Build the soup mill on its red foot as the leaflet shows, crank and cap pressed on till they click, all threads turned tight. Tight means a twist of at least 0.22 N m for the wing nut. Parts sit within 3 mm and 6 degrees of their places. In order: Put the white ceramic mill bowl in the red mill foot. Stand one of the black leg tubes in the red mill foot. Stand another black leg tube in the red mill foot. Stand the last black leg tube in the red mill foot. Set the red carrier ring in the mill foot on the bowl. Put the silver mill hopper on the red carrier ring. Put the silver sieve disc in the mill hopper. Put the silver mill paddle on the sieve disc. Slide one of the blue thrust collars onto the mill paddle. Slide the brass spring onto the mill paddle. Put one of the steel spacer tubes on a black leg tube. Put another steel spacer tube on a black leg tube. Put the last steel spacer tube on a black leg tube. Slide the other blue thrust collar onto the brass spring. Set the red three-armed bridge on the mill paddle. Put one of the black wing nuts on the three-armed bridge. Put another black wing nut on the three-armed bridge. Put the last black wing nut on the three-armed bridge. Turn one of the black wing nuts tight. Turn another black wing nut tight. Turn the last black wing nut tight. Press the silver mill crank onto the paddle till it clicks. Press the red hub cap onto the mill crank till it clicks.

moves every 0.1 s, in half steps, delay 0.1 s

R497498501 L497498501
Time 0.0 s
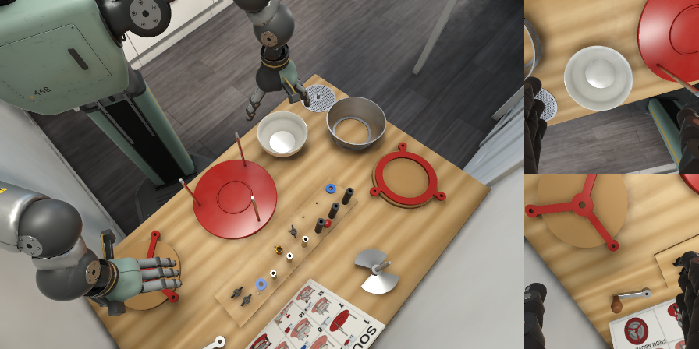C564 R422660267500600500593500537126t500425645i523574647m500574647r477574647e355572300 L497649373501600499407500463126t500576645i523426647m500426647r477426647e488556444

B501503500
B502511500
B503522500
B505532500
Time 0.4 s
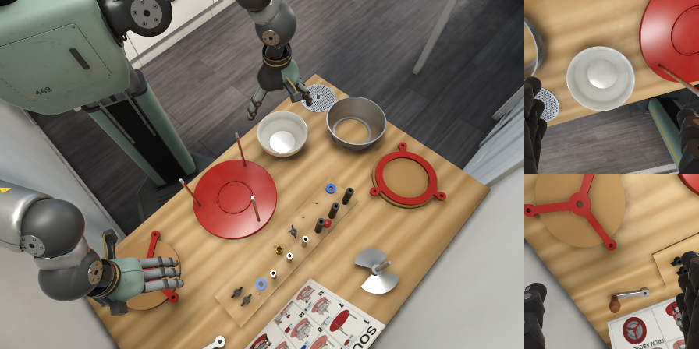C564 R425660267500600501593500537126t500425645i523574647m500574647r477574647e360572301 L501649373501600500407501463126t500576645i523426647m500426647r477426647e492556445

B507541500
B508547500
B509552500
B509555499
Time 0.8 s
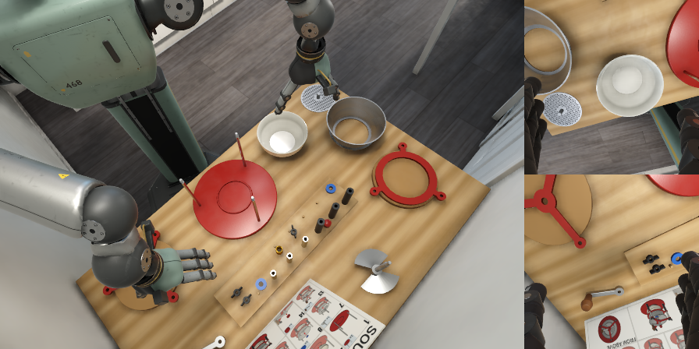C564 R444660272499600500593500537126t500425645i523574647m500574647r477574647e374572304 L519650377500600499407500463126t500576645i523426647m500426647r477426647e506556448

R493498502 B509556499
B509554500
B509549500
B507543500
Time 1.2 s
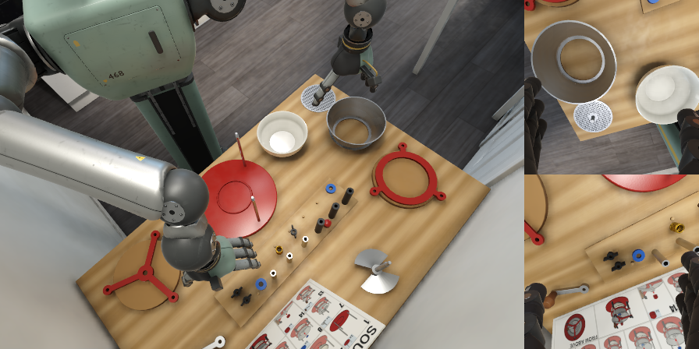C564 R470660277499600500593501537126t500425645i523574647m500574647r477574647e403572310 L545650383500600499407500463126t500576645i523426647m500426647r477426647e535556455

B506535500
B504525500
B502514500
hold
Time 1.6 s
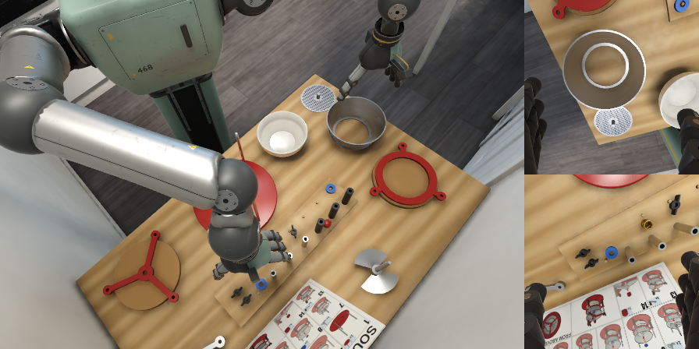C564 R481660280499600500593501537126t500425645i523574647m500574647r477574647e413572312 L557650385500600499407500463126t500576645i523426647m500426647r477426647e546556457

hold
hold
hold
hold
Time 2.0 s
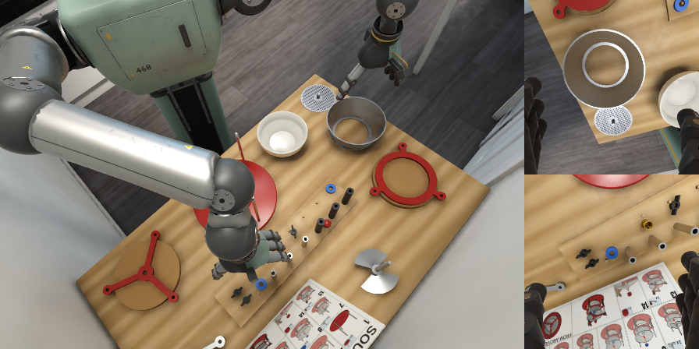C564 R480660279500600501593500537126t500425645i523574647m500574647r477574647e414572313 L555649385501600499407500463126t500576645i523426647m500426647r477426647e547556457

hold
hold
hold
hold
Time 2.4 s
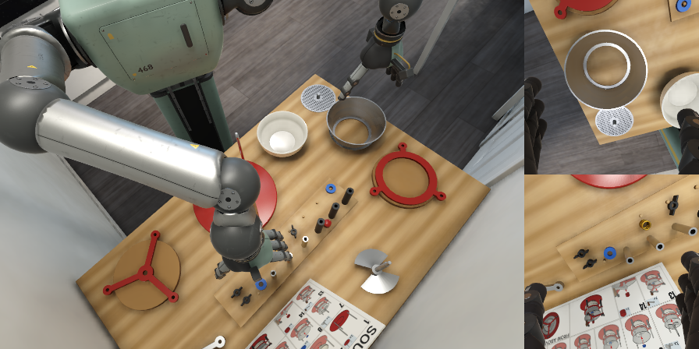C564 R481660280499600500593500537126t500425645i523574647m500574647r477574647e414572313 L557650385500600499407500463126t500576645i523426647m500426647r477426647e547556457

hold
R480484498
R463470492
R443456486
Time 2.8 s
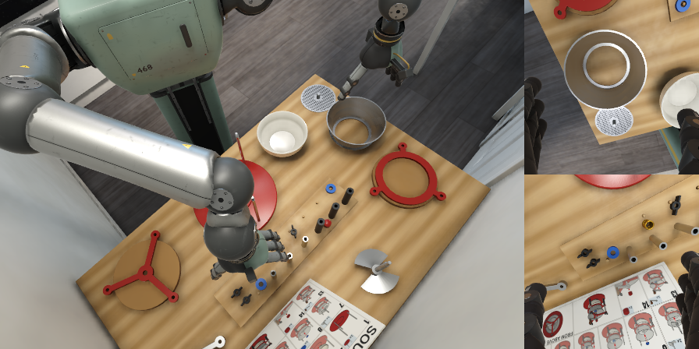C564 R478658279499600500593500537126t500425645i523574647m500574647r477574647e413571312 L557649385500600499407500463126t500576645i523426647m500426647r477426647e547556457

R432450483501500498500
R430446482e445454501
R433448485e453452508
R449458490e467468506
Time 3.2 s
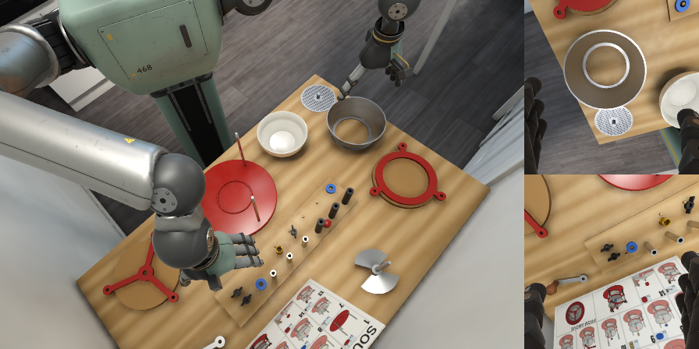C564 R465648275501600500593499537126t500425645i523574647m500574647r477574647e400562310 L556649385500600499407500463126t500576645i523426647m500426647r477426647e547556457

R463472492e478484503
R480486496
R492494499
hold
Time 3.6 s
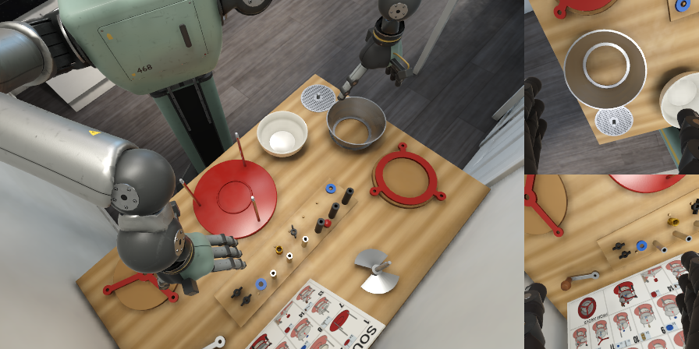C564 R459642273500600500593500537126t500425645i523574647m500574647r477574647e393557311 L556649385500600499407500463126t500576645i523426647m500426647r477426647e547556457

hold
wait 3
R495498503
hold
hold
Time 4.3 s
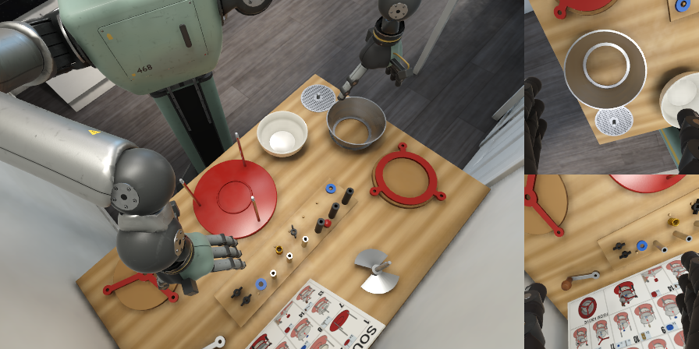C564 R458642273500600500593500537126t500425645i523574647m500574647r477574647e393557311 L556649385500600499407500463126t500576645i523426647m500426647r477426647e547556457

hold
hold
L497500501499498502500
L496502501497494503500
L496504501496490505500
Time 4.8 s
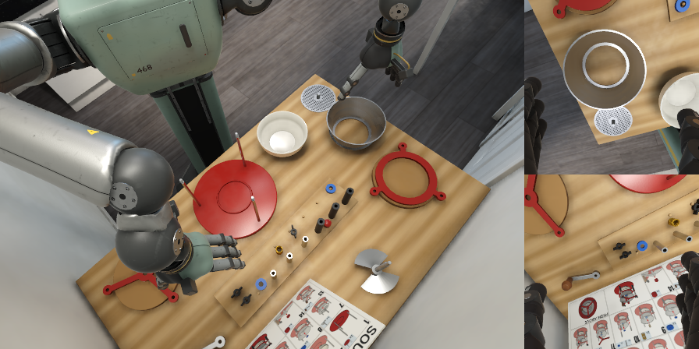C564 R458642273500600500593500537126t500425645i523574647m500574647r477574647e393557311 L556650385499600499408499462126t500576645i523426647m500426647r477426647e547556457

L496506501496486507500
L494508498494484511500e515532511
L491512495493480515500e520542515
L490516493493476517500e520546515
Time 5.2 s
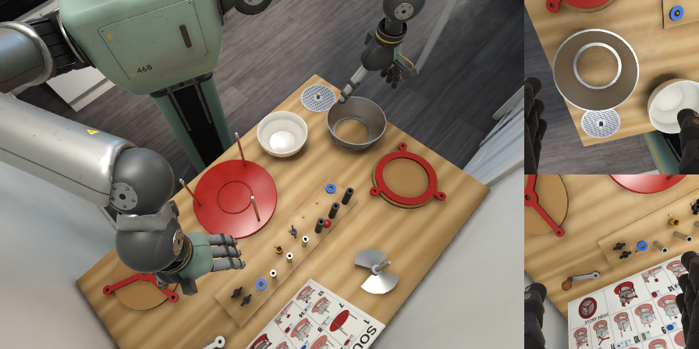C564 R458642273500600500593500537126t500425645i523574647m500574647r477574647e393557311 L555652384491599494414489450126t500576645i523426647m500426647r477426647e550563461

L487518489492474518500e519548512
L482520484493474523500e522556509
L479520479494472525500e525560502
L475524473495472528500e527568500
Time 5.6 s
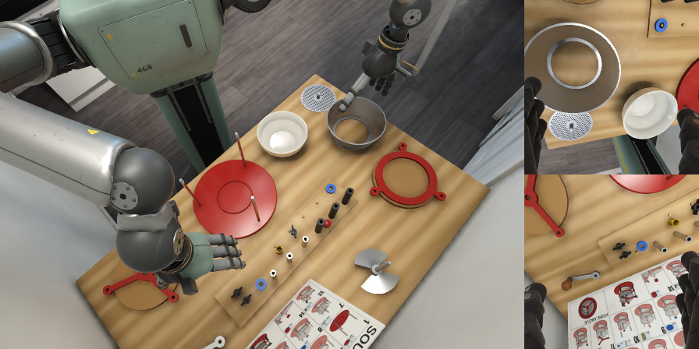C564 R458642273500600500593500537126t500425645i523574647m500574647r477574647e393557311 L553656381479597486426475437126t500576645i523426647m500426647r477426647e553571463

L469524467497472530500e528572492
L462524461499474531500e528574484
L459522456500476532500e528576477
L451520449504478535500e530578465
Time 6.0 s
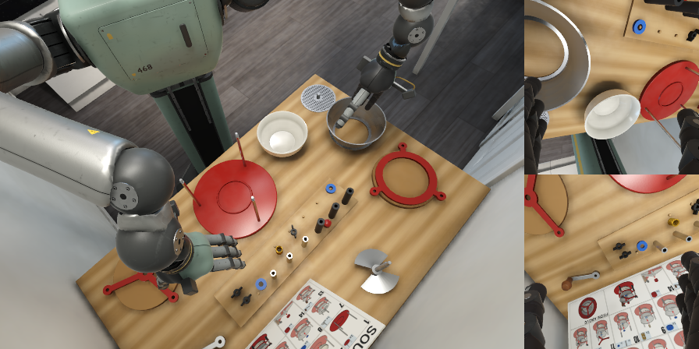C564 R458642273500600500593500537126t500425645i523574647m500574647r477574647e393557311 L545662372458588477452457424126t500576645i523426647m500426647r477426647e559590461

L446516445506480535500e525574453
L441512441511482533500
L438506438513486531500
Re508502501 L436504438516490528500e521550421
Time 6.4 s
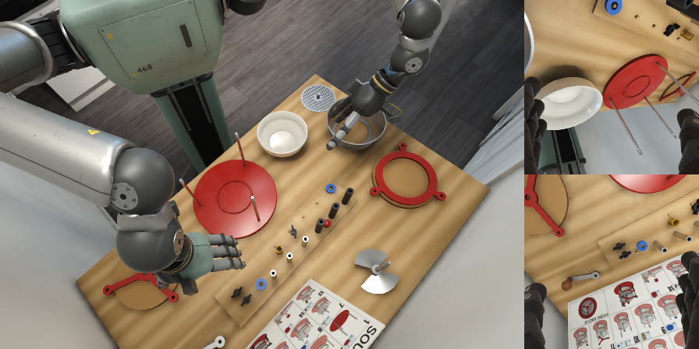C564 R458642273500600500593500537126t500425645i523574647m500574647r477574647e393557311 L534665360442578476472453416126t500576645i523426647m500426647r477426647e564601454

L434498437519494525500e518540411
L432490437522496522500e514522404
L433490441526496517500e508510402
L436488444527498508500e503500398
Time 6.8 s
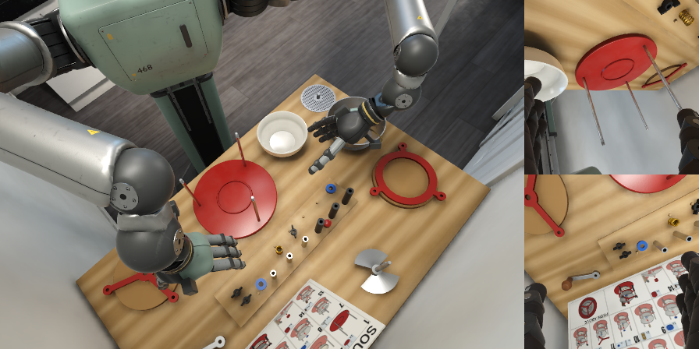C564 R458642273500600500593500537126t500425645i523574647m500574647r477574647e393557311 L520664346429569485484464408126t500576645i523426647m500426647r477426647e568609435

L440488450526498504500e500488401
L446486451526498498500e493474401
L454488454525500489500e486462399
L463494457522500482500e480452404
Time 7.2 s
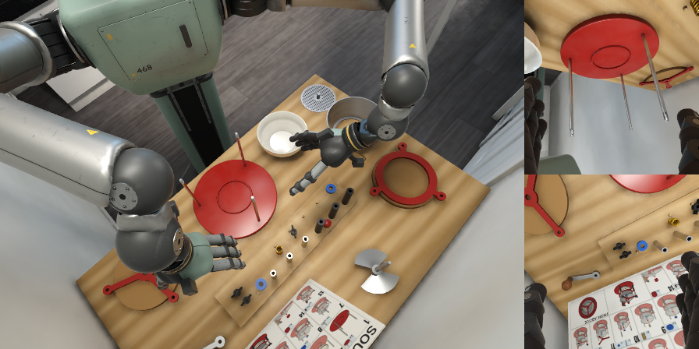C564 R458642273500600500593500537126t500425645i523574647m500574647r477574647e393557311 L508662335428569498486482403126t500576645i523426647m500426647r477426647e568607414

L474496456520498477500e475446408
L486496458515496471500e468442416
L496498459510494468500e464434428
L506498460505494464500e461432437
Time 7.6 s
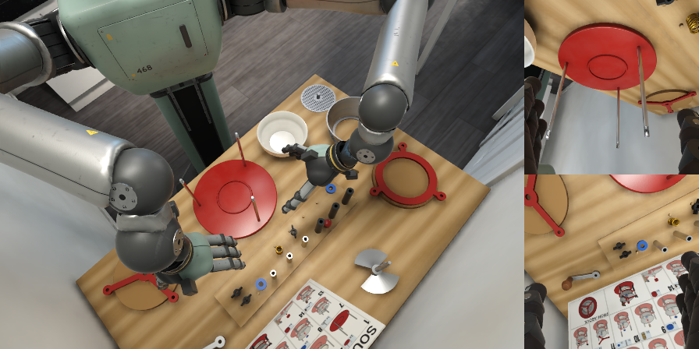C564 R458642273500600500593500537126t500425645i523574647m500574647r477574647e393557312 L504662325442581508486499401126t500576645i523426647m500426647r477426647e562595395

L516494461503494463500e459432445
L522490463501494465500e456434453
L529486463499492464500e454436458
L534482467496492465500e455440465
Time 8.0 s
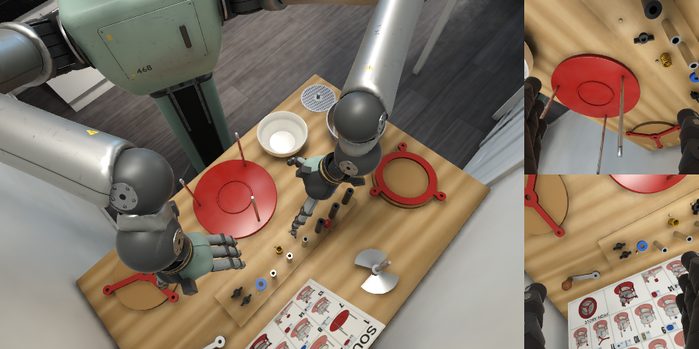C564 R458642273500600500593500537126t500425645i523574647m500574647r477574647e393557312 L509661316465593507492505400126t500576645i523426647m500426647r477426647e554580384

L534478471496492467500e457446472
L533476475495492471500e461454477
L532476479496492473500e464460482
L529476482497494478500e467466483
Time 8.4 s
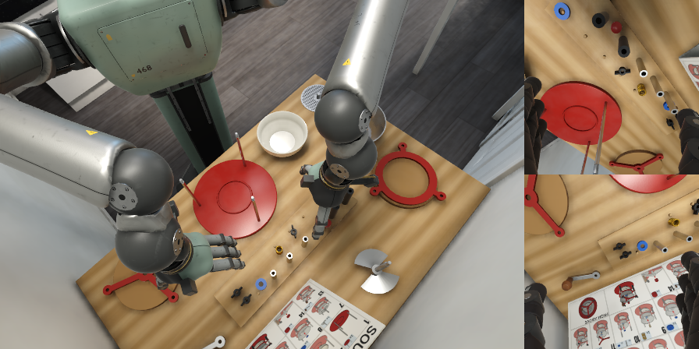C564 R458642273500600500593500537126t500425645i523574647m500574647r477574647e393557312 L518656309489599503500503400126t500576645i523426647m500426647r477426647e544566378

L523480486497496482500e473474487
L518482489496496486500e478480491
L510488495497496491500e485488493
L503492499
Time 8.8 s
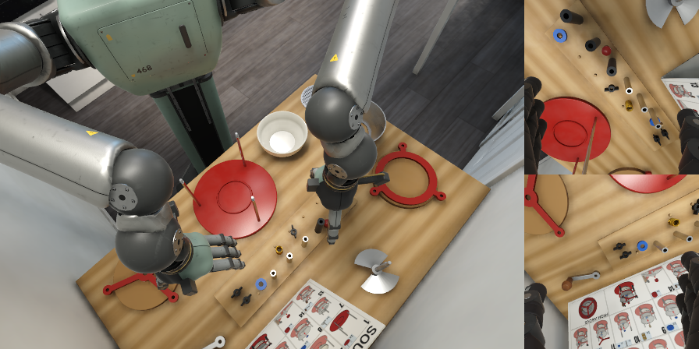C564 R458642273500600501593500537126t500425645i523574647m500574647r477574647e393557312 L523653306499600500503500400126t500576645i523426647m500426647r477426647e540562377

L499498502
hold
hold
hold
hold
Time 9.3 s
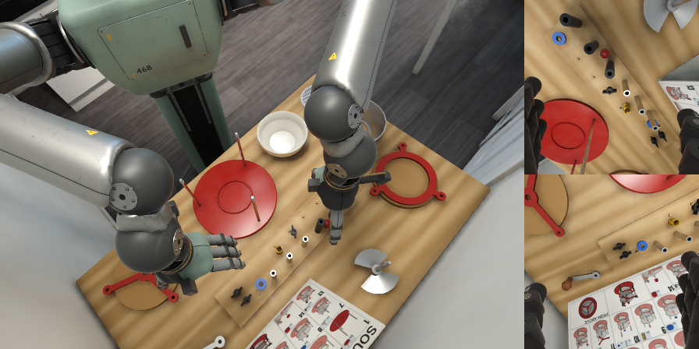C564 R458642273500600500593500537126t500425645i523574647m500574647r477574647e393557311 L523652306500600500504500400126t500576645i523426647m500426647r477426647e539561377

hold
L494496505
hold
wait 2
L493506515504500499500t500497500i500503500m500503500r500503500
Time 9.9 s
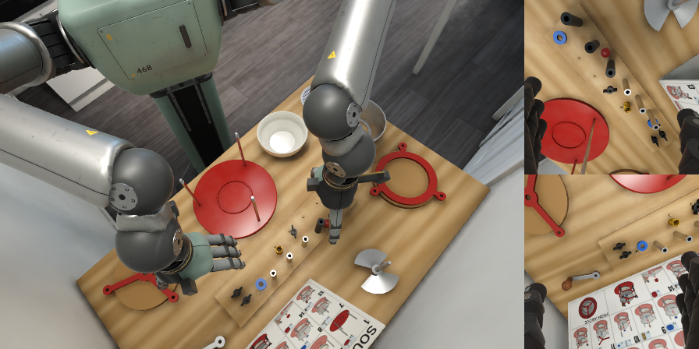C564 R458642273500600500593500537126t500425645i523574647m500574647r477574647e393557311 L523652306500600500504500400126t500576645i523426647m500426647r477426647e540560377

L487516527506500500500t500493500i500507500m500507500r500507500
L485518533508500501500t500490500i500509500m500509500r500509500
L485516533508500501500t500489500i500510500m500510500r500510500
L485518533508500501500t500491500i500510500m500510500r500510500
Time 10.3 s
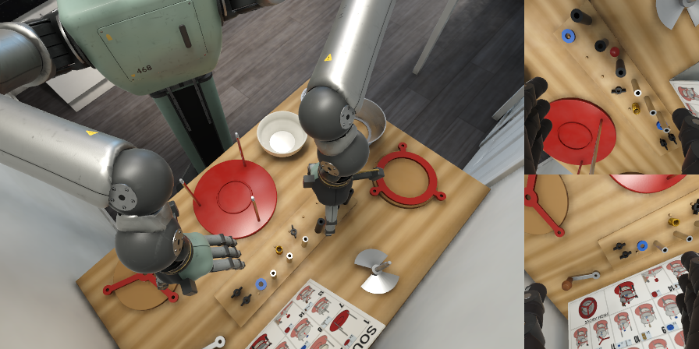C564 R458642273500600500593500537126t500425645i523574647m500574647r477574647e393557311 L521655312500600505504505400115t500568645i523434647m500434647r477434647e541562378

L485518533508500501500t500492500i500511500m500511500r500511500
L485518533508500501500t500494500i500511500m500511500r500511500
L486518531508500501500t500494500i500511500m500511500r500511500
L486518531508500501500t500494500i500511500m500511500r500511500
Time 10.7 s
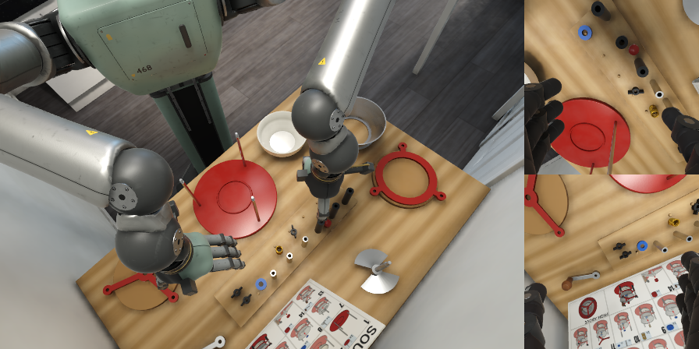C564 R458642273500600500593500537126t500425645i523574647m500574647r477574647e393557311 L518659318500599510504510401095t500559646i523446647m500446647r477446647e542563378

L485518533509500499500t500493499i500511500m500511500r500511500
L485518533509500499500t500492499i500511500m500511500r500511500
L486518531508500501500t500491500i500512500m500512500r500512500
L486518531510500501500t500490500i500512500m500512500r500512500
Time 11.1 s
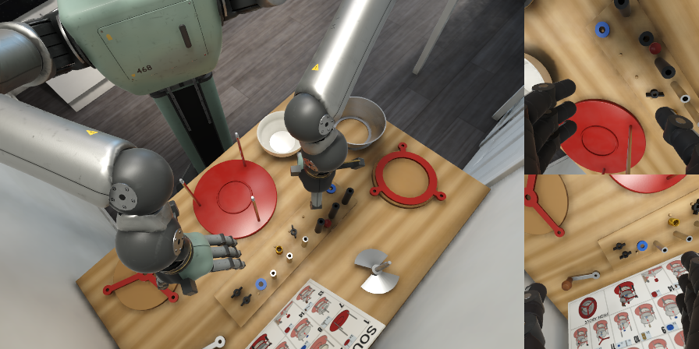C564 R458642273500600500593500537126t500425645i523574647m500574647r477574647e393557311 L516664325500599517504517401075t500552645i523459647m500459647r477459647e542565377

L485518533510500501500t500490500i500512500m500512500r500512500e495506490
L485518533508500501500t500490500i500505500m500505500r500505500
L486518531508500501500t500490500i500505500m500505500r500505500
L485518533508500501500t500489500i500503500m500503500r500503500
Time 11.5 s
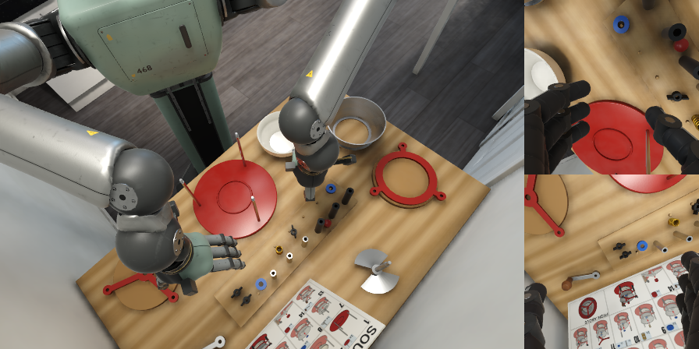C564 R458642273500600501593500537126t500425645i523574647m500574647r477574647e393557312 L513669332499597524503524403051t500540645i523472647m500472647r477472647e543567376

L486518531508500501500t500488500
L486518531508500501500t500496499i500504499m500504499r500504499
L486518531509500499500t500484495i500510497m500510497r500510497
L485518533509500499500t500497500i500501500m500501500r500501500
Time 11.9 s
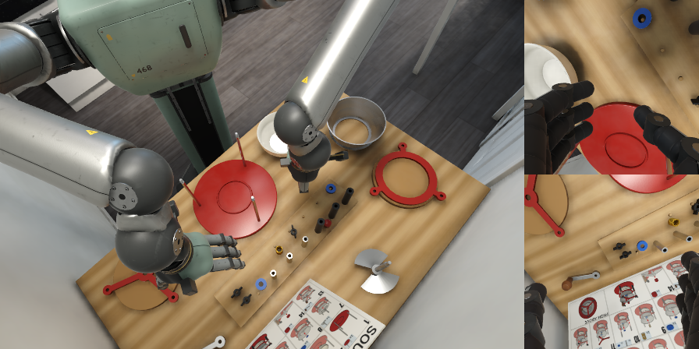C564 R458642273500600500593500537126t500425645i523574647m500574647r477574647e393557312 L510673338499596530503530405038t500531645i523475647m500475647r477475647e543569375

L485518533508500501500t500495499i500501500m500501500r500501500
L486518531508500501500t500502501i500495501m500495501r500495501
L485518533508500501500t500501501
L485518533508500501500
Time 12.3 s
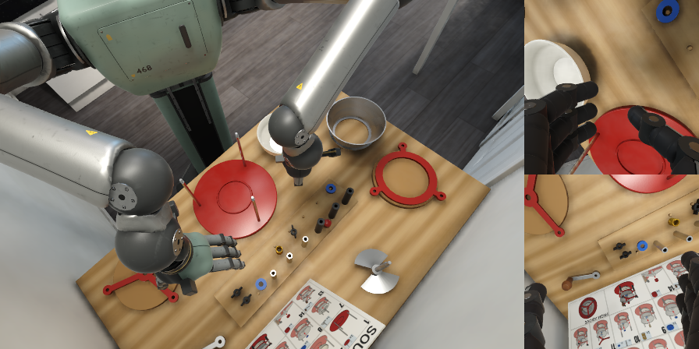C564 R458642273500600500593500537126t500425645i523574647m500574647r477574647e393557312 L507677345499593536503536407029t500525644i523478646m500478646r477478646e543572373

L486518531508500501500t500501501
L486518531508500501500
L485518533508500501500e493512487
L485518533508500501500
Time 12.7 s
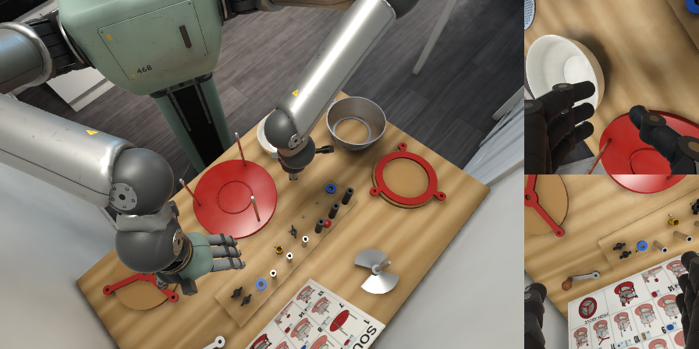C564 R458642273500600500593500537126t500425645i523574647m500574647r477574647e393557312 L504682353498591542503542409034t500527645i523475646m500475646r477475646e543576371

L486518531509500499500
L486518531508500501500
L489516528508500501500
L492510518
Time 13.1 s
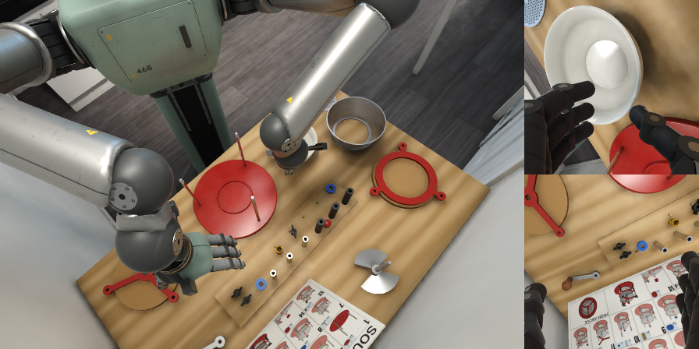C564 R458642273500600500593500537126t500425645i523574647m500574647r477574647e393557312 L502686358499588547503547412034t500527645i523475646m500475646r477475646e543578370

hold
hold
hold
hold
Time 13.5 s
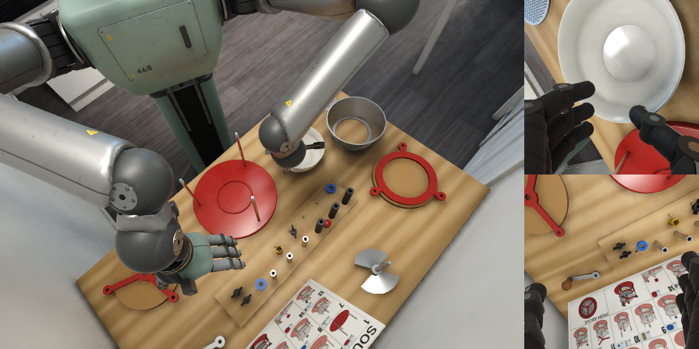C564 R458642273500600500593500537126t500425645i523574647m500574647r477574647e393557312 L501687361498587549503549413034t500527645i523475646m500475646r477475646e543580369

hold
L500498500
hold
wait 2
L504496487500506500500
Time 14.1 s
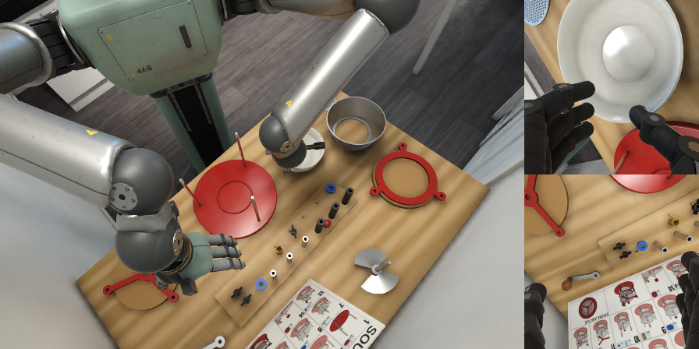C564 R458642273500600500593500537126t500425645i523574647m500574647r477574647e393557312 L501687360498587549503549413034t500527645i523475646m500475646r477475646e543580369

L514492469500512500500
L520494456500516500500
L521498452500518500500
L520502458500516500500
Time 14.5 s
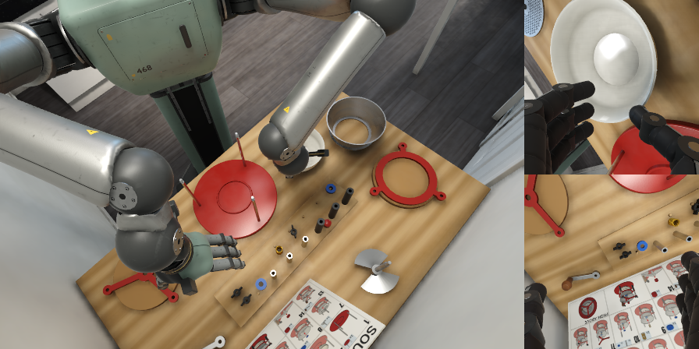C564 R458642273500600500593500537126t500425645i523574647m500574647r477574647e393557312 L504686354502587549496549413034t500527645i523475646m500475646r477475646e540578366

L513504471500512500500
L506504487
hold
L499498502498502499500
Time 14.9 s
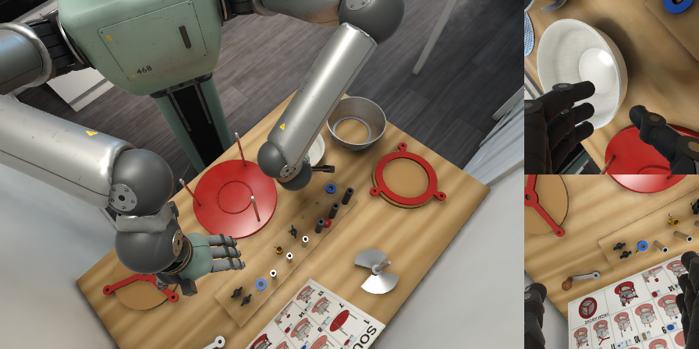C564 R458642273500600501593500537126t500425645i523574647m500574647r477574647e393557312 L508687347506587549489550414034t500527645i523475646m500475646r477475646e535578362

hold
L499500502
L499514508
L500526513e498514493
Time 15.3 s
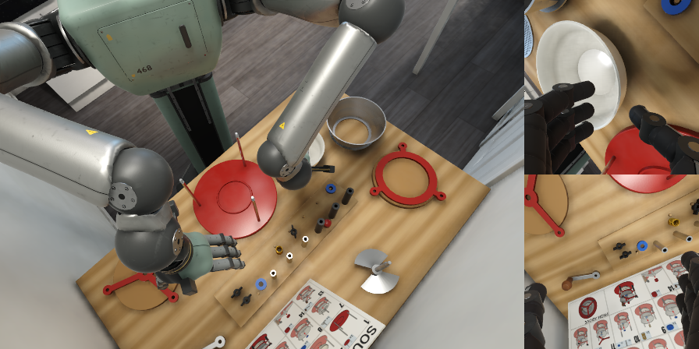C564 R458642273500600500593500537126t500425645i523574647m500574647r477574647e393557312 L508688347507587548488549414034t500527645i523475646m500475646r477475646e535579362

L501532515499500497500
L500536513
L500536513500500500500
L501532511
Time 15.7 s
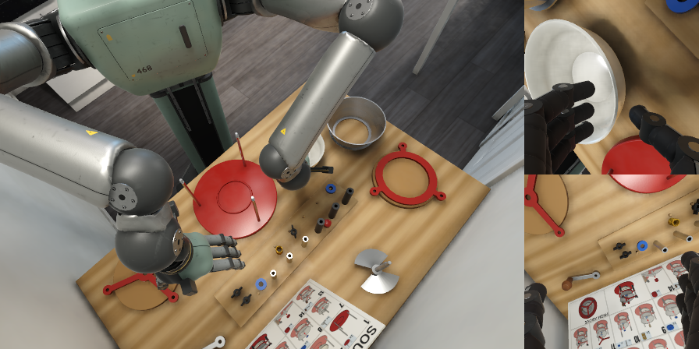C564 R458642273500600500593500537126t500425645i523574647m500574647r477574647e393557312 L508694350507587548488549414034t500527645i523475646m500475646r477475646e535582361

L499520508
hold
hold
Lt500498500i500501500m500501500r500501500
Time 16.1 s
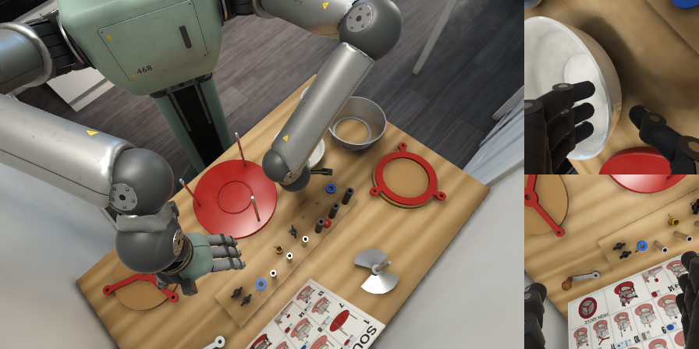C564 R458642273500600500593500537126t500425645i523574647m500574647r477574647e393557312 L509699351507587548488549414034t500527645i523475646m500475646r477475646e536585360

Lt500495500i500504500m500504500r500504500
Lt500495500
Lt500495500i500504500m500504500r500504500
Lt500495500i500504500m500504500r500504500
Lt500495500i500504500m500504500r500504500
Lt500495500i500504500m500504500r500504500
